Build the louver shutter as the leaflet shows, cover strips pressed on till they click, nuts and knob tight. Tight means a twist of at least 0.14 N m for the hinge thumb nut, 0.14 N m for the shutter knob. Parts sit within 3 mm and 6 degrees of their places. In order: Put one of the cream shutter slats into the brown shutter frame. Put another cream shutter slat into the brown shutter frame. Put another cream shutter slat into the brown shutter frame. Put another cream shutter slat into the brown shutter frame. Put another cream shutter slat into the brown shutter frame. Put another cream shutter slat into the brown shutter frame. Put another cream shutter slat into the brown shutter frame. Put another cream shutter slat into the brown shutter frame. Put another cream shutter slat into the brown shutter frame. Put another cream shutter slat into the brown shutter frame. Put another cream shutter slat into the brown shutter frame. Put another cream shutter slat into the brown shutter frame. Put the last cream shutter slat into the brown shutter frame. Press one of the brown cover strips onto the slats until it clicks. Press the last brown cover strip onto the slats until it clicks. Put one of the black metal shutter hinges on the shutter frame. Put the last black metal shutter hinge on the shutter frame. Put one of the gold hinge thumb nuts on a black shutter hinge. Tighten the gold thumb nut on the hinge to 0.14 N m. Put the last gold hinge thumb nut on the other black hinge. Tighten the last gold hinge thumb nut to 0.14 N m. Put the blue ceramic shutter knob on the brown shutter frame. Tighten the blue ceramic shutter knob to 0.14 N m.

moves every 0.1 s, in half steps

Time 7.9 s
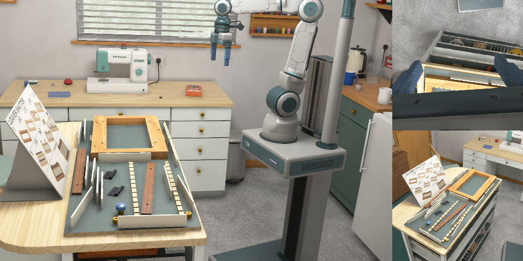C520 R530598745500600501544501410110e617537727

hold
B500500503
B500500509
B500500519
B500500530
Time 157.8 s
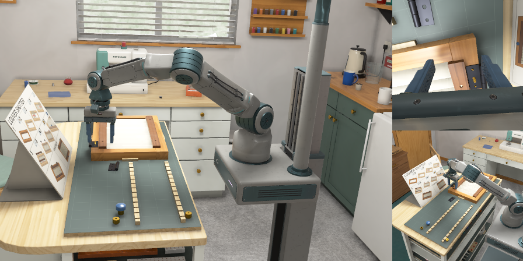C520 R422659646500600501400500501070e498577611

R526500475500602500500e520516458
R525500474500602500500e520518458
R523502475500602500500e520522458
R523500475500602500500e521522460
R525500476500602500500e521524460
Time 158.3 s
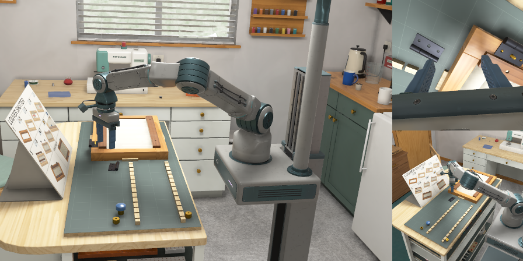C520 R428659639500600501439500579070e503582600

R531510469500596500500e527524457
R542528457500588500500e536528449
R546540450500566500500
R541542456500534500500
R527532474500512500500
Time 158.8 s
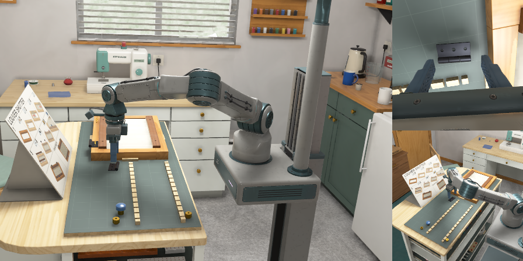C520 R437666630500600500490500600070e512588589

R512516490
hold
hold
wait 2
R501516499
R501532499
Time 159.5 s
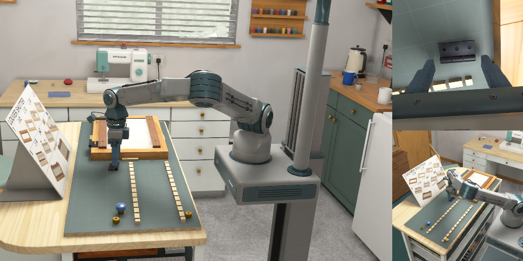C520 R439671628500600500492500600070e513588587

R500538500
R500530500
R500516500
R500506500
hold
hold
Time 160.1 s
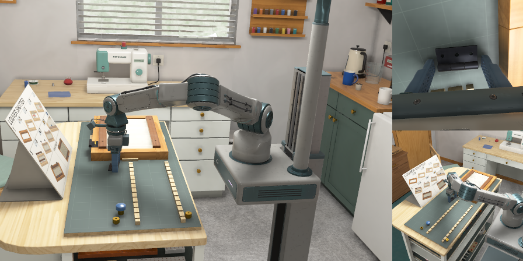C520 R439676628500600500492500600070e511591587

R500500500500498500460
R500500500500498500460
R500500500500500500460
R500498500500500500490
R500494500500500500490
